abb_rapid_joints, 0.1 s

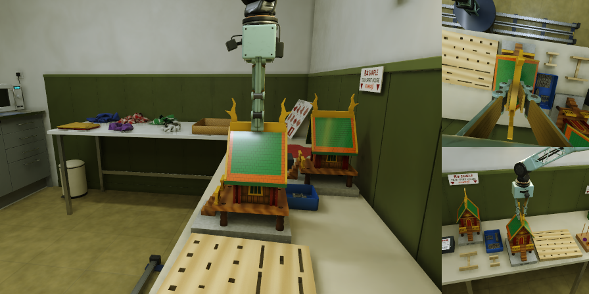R joints 48 31 94 0 54 43, 559 -583 313, 0 -1 -100, 100 -1 0, 15. Torso joints 147. Camera -219 -596 427, 96 14 -23, 15 -99 0
MoveAbsJ [47.8,31.2,94.3,-0.2,54.0,43.0], vmax, fine, tool0;
g_MoveTo 15.2;
Set_torso [147.3];

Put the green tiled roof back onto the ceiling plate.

MoveAbsJ [47.8,31.3,94.4,-0.2,53.8,43.0], vmax, fine, tool0;
g_MoveTo 0.1;
